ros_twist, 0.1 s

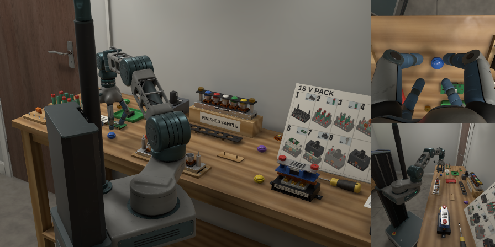R 141 637 77, 0 -1 -100, 27 96 -1, 60, tips 0 -40 157, 40 0 158, 0 40 158, -39 0 158. Base. Camera -407 -1153 875, 41 82 -40, 89 -45 0

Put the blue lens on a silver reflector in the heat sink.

twist: {linear: {x: -0.006, y: 0.024, z: -0.044}, angular: {x: 0.00, y: 0.00, z: 0.00}}
gripper: {position: 0.061}
thumb: {thumb_x: 0.000, thumb_y: 0.000, thumb_z: 0.000}
index: {index_x: 0.000, index_y: 0.000, index_z: 0.000}
middle: {middle_x: 0.000, middle_y: 0.000, middle_z: 0.000}
ring: {ring_x: 0.000, ring_y: 0.000, ring_z: 0.000}
cmd_vel: {linear: {x: 0.000, y: 0.000}, angular: {z: 0.00}}
